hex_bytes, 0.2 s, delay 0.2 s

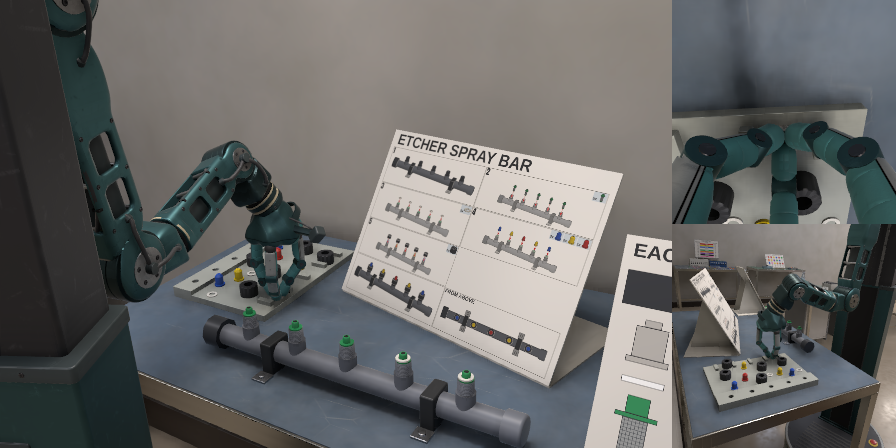R -134 527 1044, -4 100 -2, -90 -5 -43, 3, tips 0 -9 153, 8 5 154, -9 5 153. Base. Camera 556, -2 37 93, 100 6 0

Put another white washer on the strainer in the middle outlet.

801805777800800800FFF800800800800800800800800800800800800
